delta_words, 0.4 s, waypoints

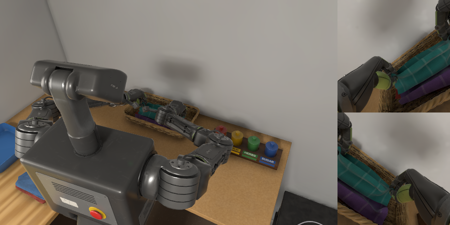R -6 897 992, 12 93 34, 38 -36 85, 0, tips 16 43 122, 21 56 125, 3 54 125, -13 50 122, -28 53 110. L -179 901 1086, 20 94 28, -51 34 -79, 0, tips 16 -45 122, 22 -58 126, 4 -56 124, -12 -52 121, -28 -54 109. Base. Camera 971, -3 66 75, 100 5 0

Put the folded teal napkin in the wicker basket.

R right 8 down 5 away 15 tipaway 1 tipright 1t502515493i499489496m501495497r500500500l500500500 L right 8 down 5 away 15 tipaway 1 tipright 1t502485493i499513495m500503499r500500500l500500500
